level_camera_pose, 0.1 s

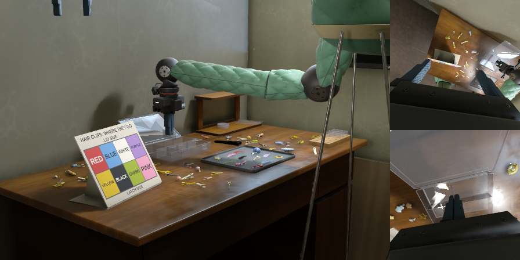R -90 378 1792, 0 100 0, 66 0 75, 1. L -327 -20 1469, 0 100 0, 46 0 89, 110. Base. Camera 450, 0 20 98, 100 0 0
R478594698500600500566500575001 L418495617500600500546500589110 B500500500

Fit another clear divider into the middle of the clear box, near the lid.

R478597698500600500566500575000
